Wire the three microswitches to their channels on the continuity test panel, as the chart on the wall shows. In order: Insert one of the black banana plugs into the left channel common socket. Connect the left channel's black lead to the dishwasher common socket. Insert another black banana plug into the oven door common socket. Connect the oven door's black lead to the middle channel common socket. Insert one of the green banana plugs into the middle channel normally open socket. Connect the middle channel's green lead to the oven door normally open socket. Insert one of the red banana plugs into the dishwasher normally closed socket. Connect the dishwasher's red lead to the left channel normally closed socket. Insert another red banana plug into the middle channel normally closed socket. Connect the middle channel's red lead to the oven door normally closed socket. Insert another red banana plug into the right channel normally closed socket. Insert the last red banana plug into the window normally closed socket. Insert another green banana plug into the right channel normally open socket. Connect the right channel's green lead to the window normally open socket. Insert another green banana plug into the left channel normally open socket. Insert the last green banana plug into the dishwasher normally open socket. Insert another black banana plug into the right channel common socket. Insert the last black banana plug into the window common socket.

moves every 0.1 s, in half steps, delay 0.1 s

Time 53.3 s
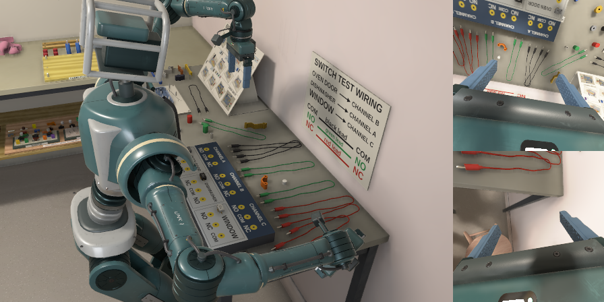C534 R575699438526575561572443539110e490648376 L513642564500600500464500593110e454601608

R450484552526492556500
R453476547523490551500
R455472541521488548500
R458470536519486542500
R463470532518486538500
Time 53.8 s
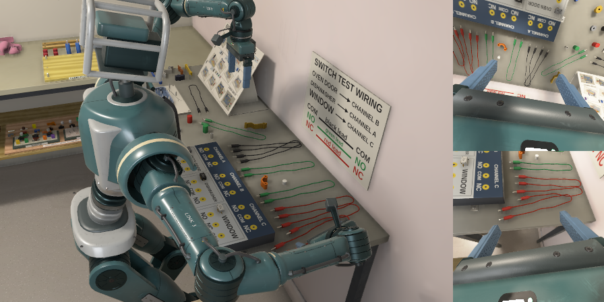C534 R561693451483561577590477538110e501654381 L513642564500600500464500593110e454601608

R468470529517486534500
R473472526516486533500
R478476523515486529500
R484482521513488523500
R487486517510490517500
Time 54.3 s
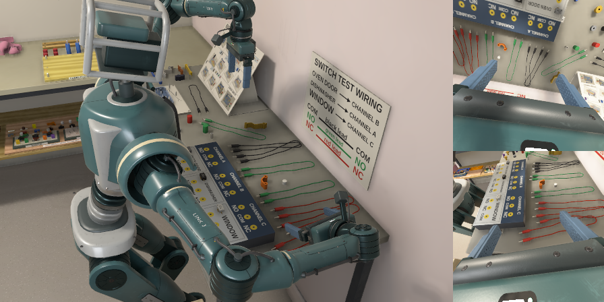C534 R555687457461544581589494546110e506657384 L513642564500600500464500593110e454601608

R490490512507492514500
R494494508505494509500
R498498505504496505500
hold
hold
